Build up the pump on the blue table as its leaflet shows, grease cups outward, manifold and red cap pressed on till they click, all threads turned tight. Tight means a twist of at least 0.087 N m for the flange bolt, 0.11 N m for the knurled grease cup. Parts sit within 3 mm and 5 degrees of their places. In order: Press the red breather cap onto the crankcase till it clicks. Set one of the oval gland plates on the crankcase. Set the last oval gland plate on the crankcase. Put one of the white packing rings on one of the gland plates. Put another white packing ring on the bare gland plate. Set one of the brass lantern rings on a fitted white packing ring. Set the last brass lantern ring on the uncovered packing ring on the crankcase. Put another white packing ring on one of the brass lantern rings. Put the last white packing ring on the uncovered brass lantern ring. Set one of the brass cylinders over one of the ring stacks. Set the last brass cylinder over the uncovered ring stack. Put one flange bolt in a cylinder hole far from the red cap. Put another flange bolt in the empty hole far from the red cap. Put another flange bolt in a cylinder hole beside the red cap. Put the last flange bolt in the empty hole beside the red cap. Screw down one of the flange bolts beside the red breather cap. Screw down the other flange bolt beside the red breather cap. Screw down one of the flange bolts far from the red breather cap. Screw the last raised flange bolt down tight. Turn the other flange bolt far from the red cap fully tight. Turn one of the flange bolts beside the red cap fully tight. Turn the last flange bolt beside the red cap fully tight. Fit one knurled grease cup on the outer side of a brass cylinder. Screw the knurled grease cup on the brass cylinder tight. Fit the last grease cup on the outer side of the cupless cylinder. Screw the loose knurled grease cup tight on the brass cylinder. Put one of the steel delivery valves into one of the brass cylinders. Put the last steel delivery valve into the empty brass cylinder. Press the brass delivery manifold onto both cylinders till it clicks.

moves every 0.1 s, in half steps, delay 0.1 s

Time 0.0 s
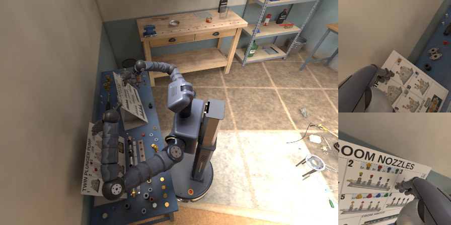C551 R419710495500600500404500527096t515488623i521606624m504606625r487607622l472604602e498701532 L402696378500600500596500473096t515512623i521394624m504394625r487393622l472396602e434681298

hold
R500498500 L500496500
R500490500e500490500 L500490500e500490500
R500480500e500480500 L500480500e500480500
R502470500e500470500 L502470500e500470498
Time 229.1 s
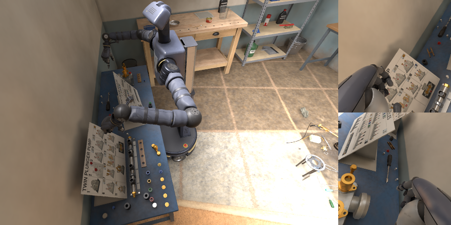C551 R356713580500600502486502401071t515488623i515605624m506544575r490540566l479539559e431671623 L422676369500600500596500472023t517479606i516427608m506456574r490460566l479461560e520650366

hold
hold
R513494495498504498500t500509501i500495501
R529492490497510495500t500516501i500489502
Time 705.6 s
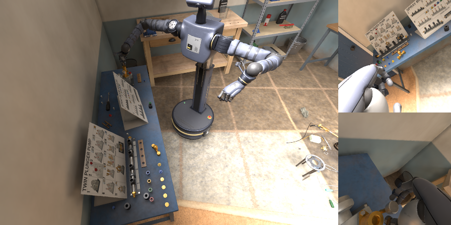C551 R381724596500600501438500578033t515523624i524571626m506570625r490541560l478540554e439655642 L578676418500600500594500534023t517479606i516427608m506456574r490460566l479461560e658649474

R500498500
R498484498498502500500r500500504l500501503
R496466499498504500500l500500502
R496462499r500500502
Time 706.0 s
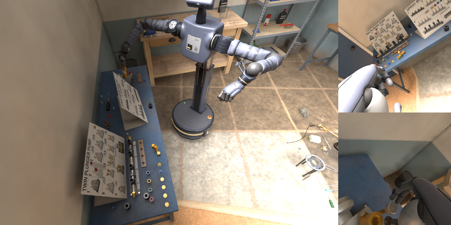C551 R381721596500600500439500579034t515522624i524571626m506571625r490540565l478540558e439654642 L578676418500600500594500534023t517479606i516427608m506456574r490460566l479461560e658649474

R498470500
R500484500l501500501
R500494500
hold
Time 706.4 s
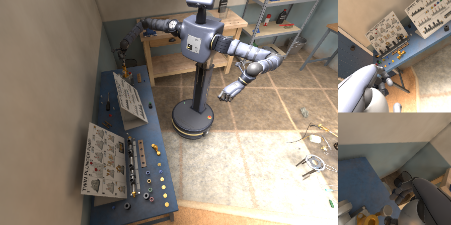C551 R380717596500600500439500579034t515522624i524571626m506571625r490540566l479539560e439653643 L578676418500600500594500534023t517479606i516427608m506456574r490460566l479461560e658649474

R500500500
hold
Rt500497501i499504501m500498498
Rt500487502i498515502m499484488
Rt500475501i496526500m499474469
Rt500471498i495528497m500478459
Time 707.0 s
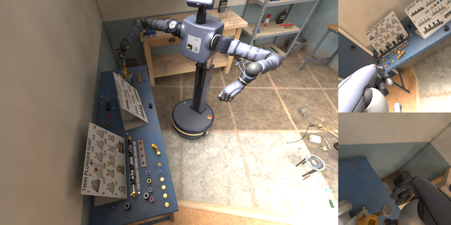C551 R380717596500600500439500579045t515510626i522586628m505554611r490540566l479539560e439653643 L578676418500600500594500534023t517479606i516427608m506456574r490460566l479461560e658649474

Rt501478497i494519496m501489464
Rt500488497i495509497m501497483
Ri497503499m501499494
Rm500500497
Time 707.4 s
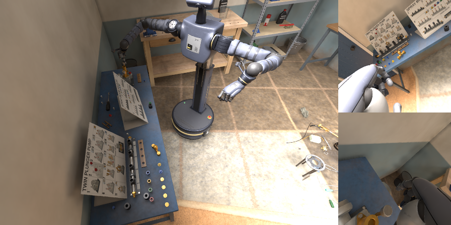C551 R380717596500600500439500579071t515488623i515605623m506543577r490540566l479539560e439653643 L578676418500600500594500534023t517479606i516427608m506456574r490460566l479461560e658649474

Rm500501497
R500494500500496500500t500511502i500487502
R500476500500488500500t500517502i500482502
R498454498500476500500t500516501i500484501
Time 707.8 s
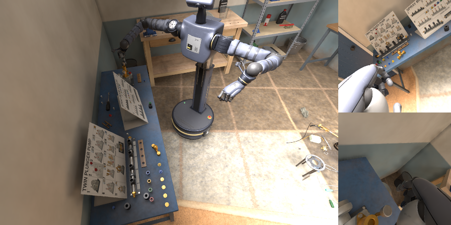C551 R380715596500600500436500577057t515497625i515594625m506544574r490540566l479539560e440652644 L578676418500600500594500534023t517479606i516427608m506456574r490460566l479461560e658649474

R496434489500460500500t500511500i500488500
R488432472500444500500t500510500i500489500
R478452443500434500500t500514500i500488500
R478476423500428500500t500512500i500488500
